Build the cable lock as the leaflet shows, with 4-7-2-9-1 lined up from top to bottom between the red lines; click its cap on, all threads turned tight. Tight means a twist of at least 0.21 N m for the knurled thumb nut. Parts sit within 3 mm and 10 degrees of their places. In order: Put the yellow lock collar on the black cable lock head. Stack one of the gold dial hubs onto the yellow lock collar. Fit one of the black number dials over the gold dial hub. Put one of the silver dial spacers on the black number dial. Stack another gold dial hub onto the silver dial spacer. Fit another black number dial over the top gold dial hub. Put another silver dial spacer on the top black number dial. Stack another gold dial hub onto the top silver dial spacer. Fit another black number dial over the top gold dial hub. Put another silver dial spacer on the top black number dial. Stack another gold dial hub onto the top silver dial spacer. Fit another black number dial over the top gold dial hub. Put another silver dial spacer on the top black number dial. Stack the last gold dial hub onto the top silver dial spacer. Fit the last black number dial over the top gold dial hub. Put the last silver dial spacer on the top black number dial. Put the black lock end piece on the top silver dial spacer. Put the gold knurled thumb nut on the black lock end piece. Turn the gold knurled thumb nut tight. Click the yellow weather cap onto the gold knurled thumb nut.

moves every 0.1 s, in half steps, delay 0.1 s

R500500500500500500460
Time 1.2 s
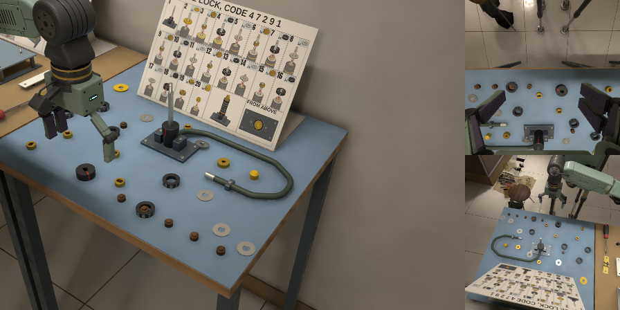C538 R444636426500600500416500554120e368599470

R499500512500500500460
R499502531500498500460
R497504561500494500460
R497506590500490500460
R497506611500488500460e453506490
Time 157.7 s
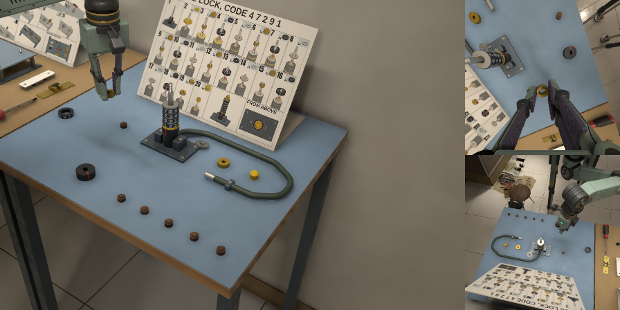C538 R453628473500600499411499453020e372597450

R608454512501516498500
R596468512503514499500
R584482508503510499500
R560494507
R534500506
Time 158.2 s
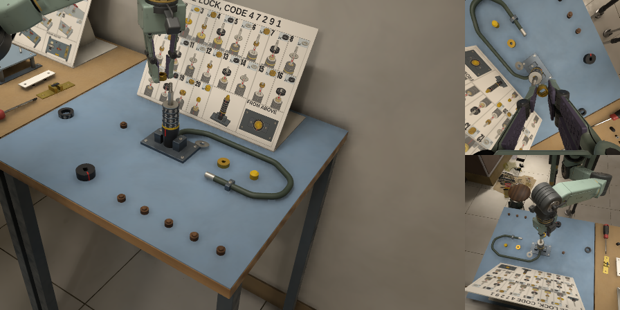C538 R478620475499600499407499463020e400594447

R514502505
hold
hold
R499500502
hold
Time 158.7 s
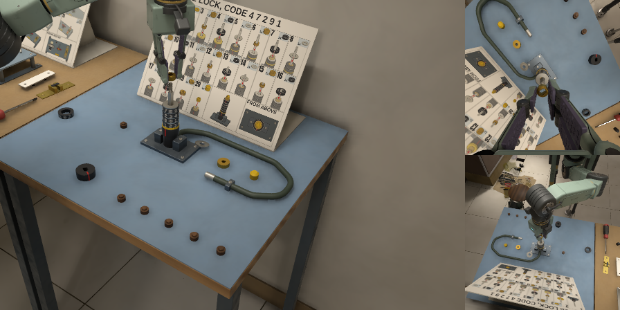C538 R480621476500600500407500463020e401594447

hold
hold
R500512500
R499524502
R501534503
R502540501
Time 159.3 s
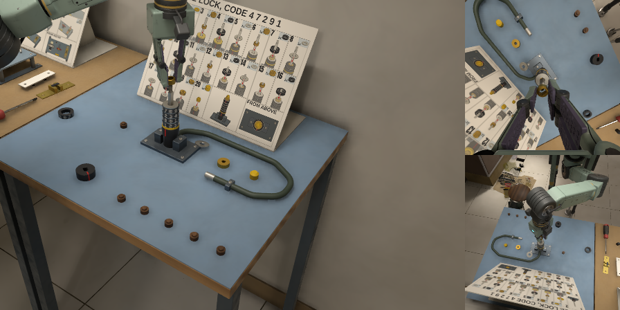C538 R480625476500600500407500463020e400596448

R500544500
R500542500
R500540500
R500532500
R500518500
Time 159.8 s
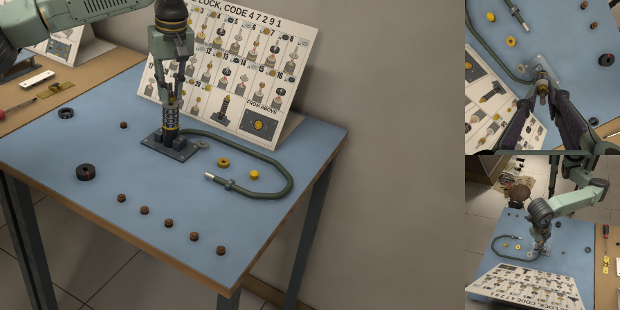C538 R480636476500600500407500463020e397601451

hold
hold
R500500500500500500529
hold
hold
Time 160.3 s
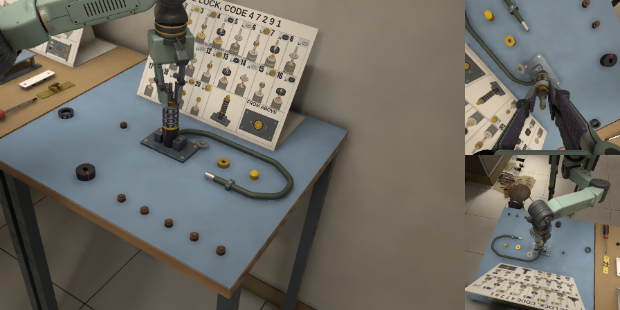C538 R480637476500600500407500463027e397601451

R500500500
hold
hold
hold
hold
R500490500
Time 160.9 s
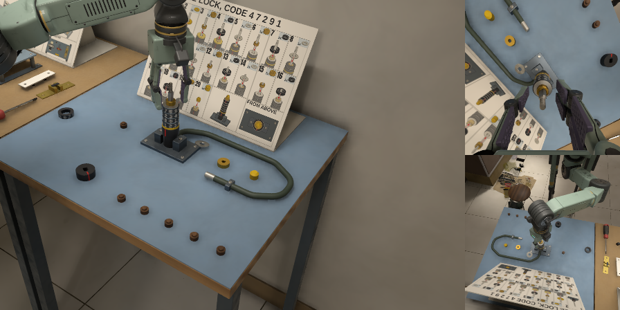C538 R480637476500600500407500463049e397601451

R500474500
R500452500
R497434501
R488438504
R473460508502500501500
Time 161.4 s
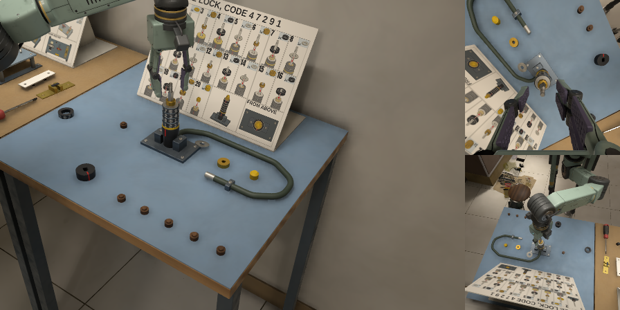C538 R479625476500600500407500463049e399596448

R450488517506500502500
R433514525509500504500
R417534531511498505500
R404550534514498507500
R396556536519500508500
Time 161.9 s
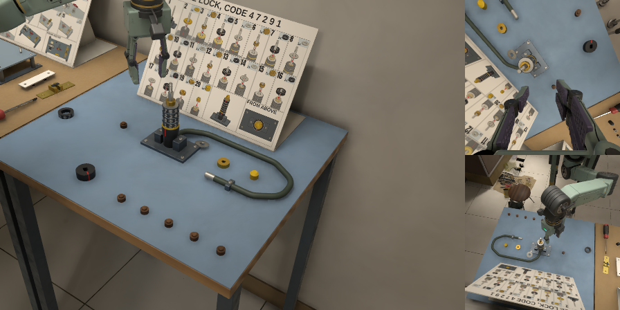C538 R462627482497600508407500462049e380596450

R397554534520500509500
R396556536520498509500
R396558536520498509500
R396558536518498510500
R399556535518498510500
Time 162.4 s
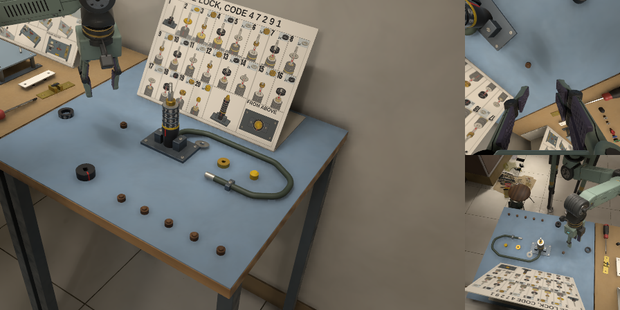C538 R433643492489596527408500462049e353600447

R414554531514498507500
R432552522511500505500
R454544515508500503500
R476534508
R492522502
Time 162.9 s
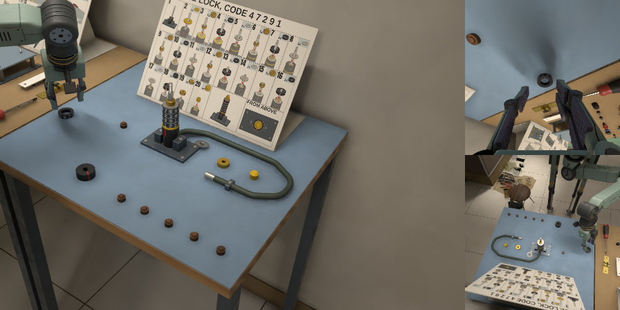C538 R414657499484591538408500461049e340605443

hold
hold
hold
hold
hold
R499502504492500497500
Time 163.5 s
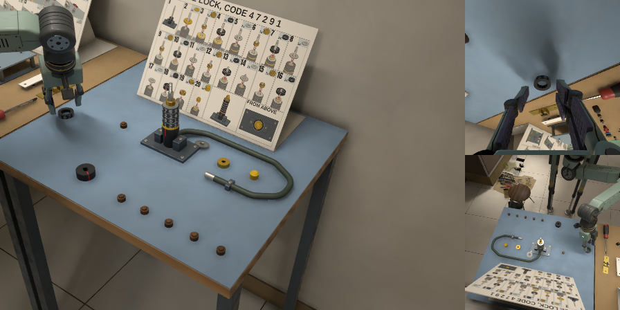C538 R414658499484591538408500461049e339605443

R497504508485500494500
R496508509475500490500
R495510511468500486500
R495510514465500484500
R495510514466500486500
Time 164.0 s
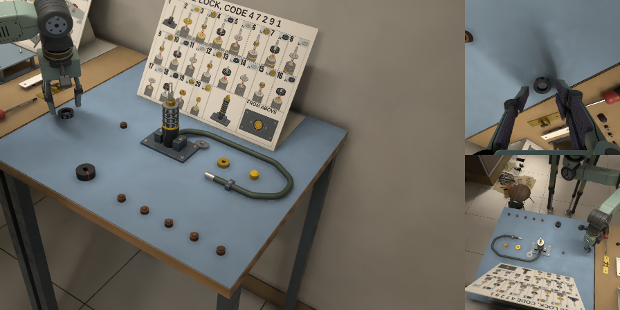C538 R413660501494599514408500461049e340612445

R496516509473500489500
R497522505483500493500
R499524502
R501520503498500499500
R500512500
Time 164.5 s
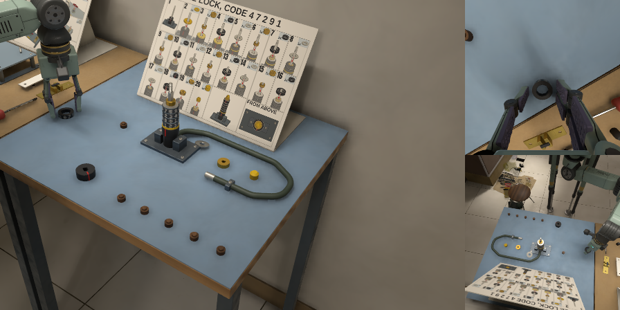C538 R412665503500600500408500461049e342617448

hold
hold
hold
R500500500500500500483
hold
hold
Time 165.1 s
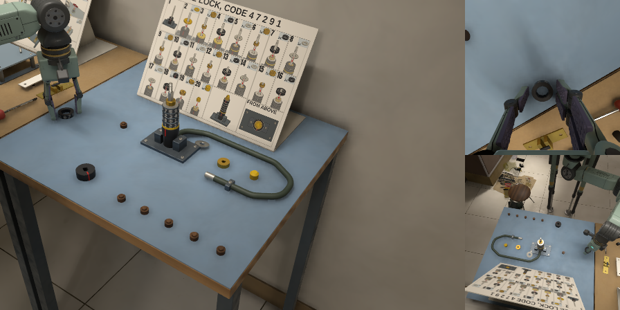C538 R412666503500600500408500461045e342617448

hold
hold
hold
R500500500500500500493
R500500500500500500504
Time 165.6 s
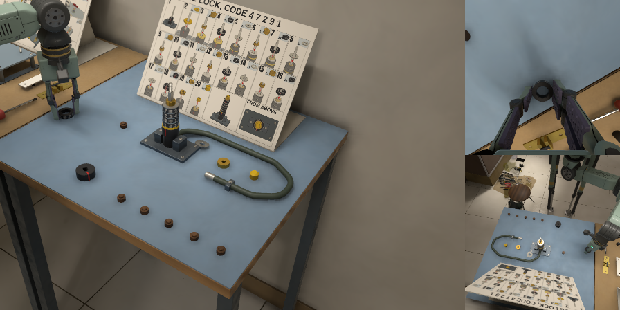C538 R412666503500600500408500461037e342617448

R500492500
R500476500
R509456497500496500500
R526440491500490500500
R548434482500486500500
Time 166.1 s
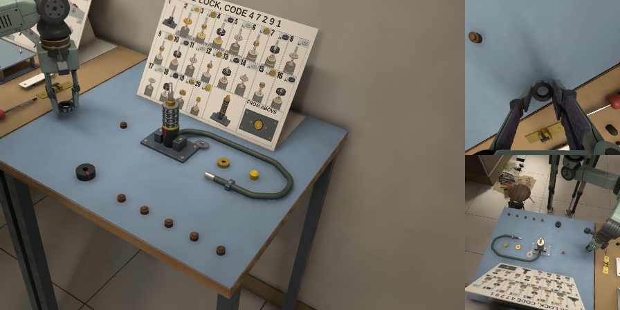C538 R415657502500600500409500457036e344613448

R572434472500480500500
R590438464502476501500
R596438461500472500500
R593440462500472500500
R596440461500470500500
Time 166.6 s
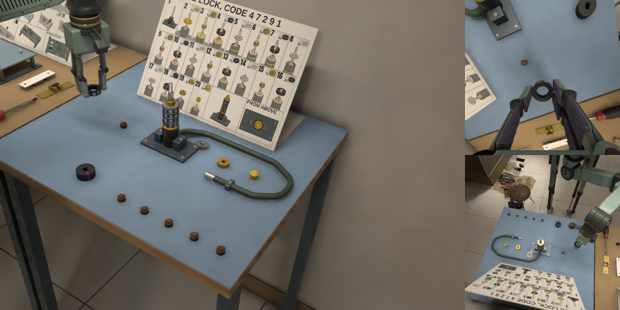C538 R438640493500600500422500438036e362601450

R596442461500470500500
R596440461500470500500
R595444463501474498500
R596450461501476498500
R592460463501478498500
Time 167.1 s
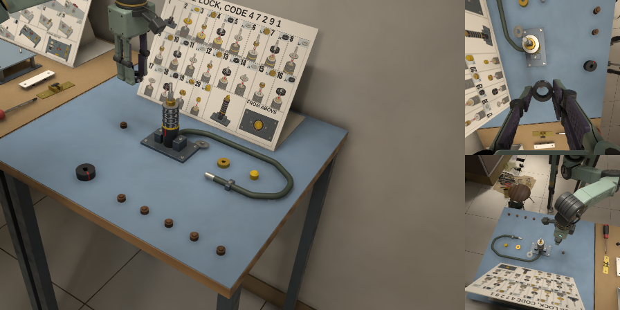C538 R464624482499600500441499419036e386592448

R583474467501484498500
R563488475500490500500
R540498484
R520500492
R507500497
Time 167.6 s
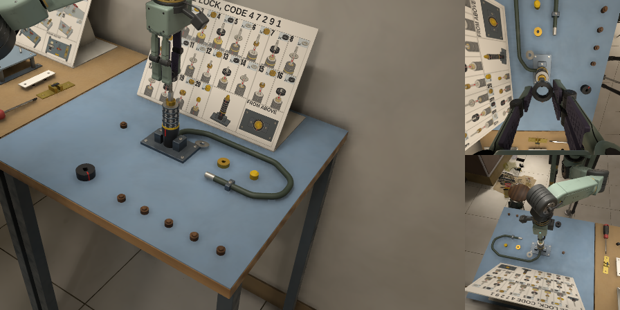C538 R479621476499600500448499414036e401591445

hold
hold
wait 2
R502516501
R502534501501498498500
R500548500
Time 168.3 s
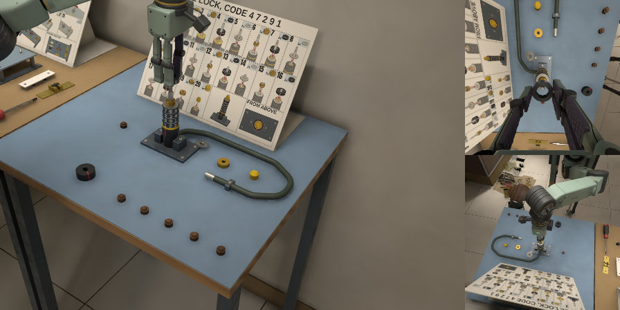C538 R480624476500600500449500414036e399592446

R498554499
R500546500
R500532500
R500524500
R500520500
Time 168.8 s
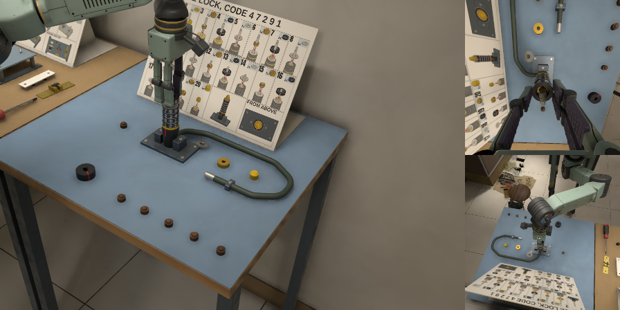C538 R480635476500600500449500414036e396596449

R500514500
hold
hold
R500502500500500500511
hold
hold
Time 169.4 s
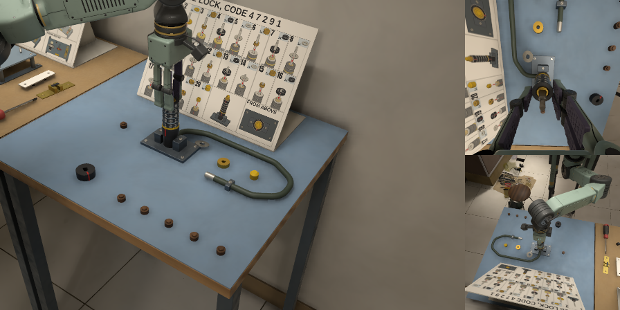C538 R480637476500600500449500414040e395597450

hold
R500490500
R500474500
R500456500500504500500
R500440500499510502500
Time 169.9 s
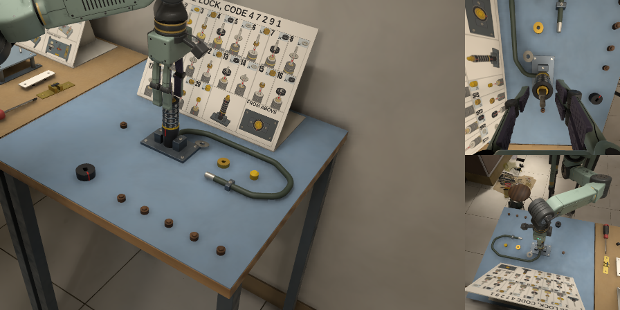C538 R480633476500600500449500414048e397595449

R508440503499512502500
R523452506501514503500
R542478514501516506500
R563498521502518511500
R569516523504520515500
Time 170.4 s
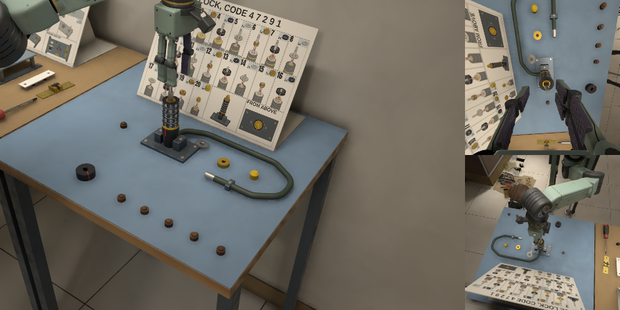C538 R486621478497600500438498422048e415593442

R563528518506520516500
R544548513507520519500
R528574509509524523500
R514600507512526525500
R504610505512526525500
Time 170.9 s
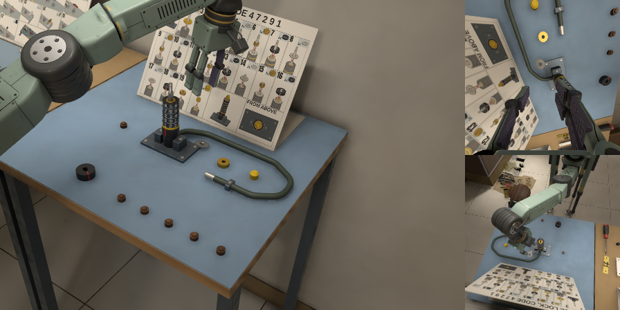C538 R498635482480598506424489436048e437603433

R501602503512522522500
R502580501509516516500
R500558500504508508500
R497538501502504501500
R500522500
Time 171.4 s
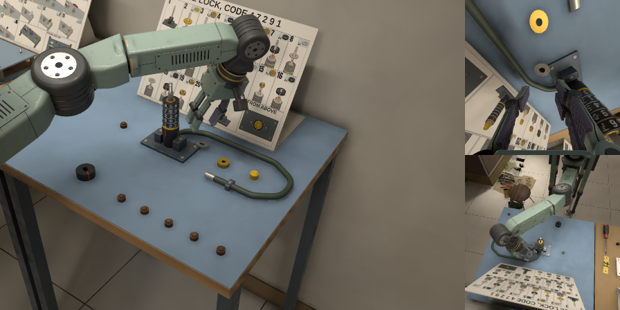C538 R498657482467593518418481447048e435610438

R500508500
hold
hold
hold
hold
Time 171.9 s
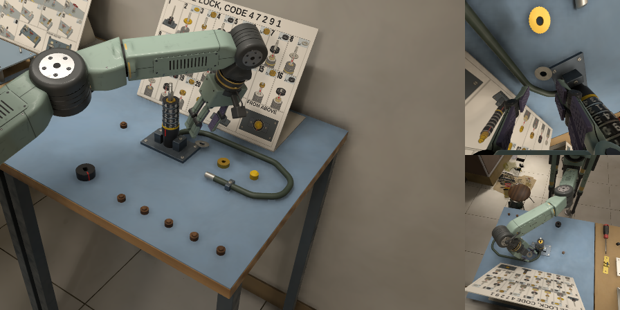C538 R498659482468593518417482447048e434611439

R500506500500500500460
R500512500500500500460
R500514500500502500460
R501514498500502500460
R501514498500502500465
R502514501
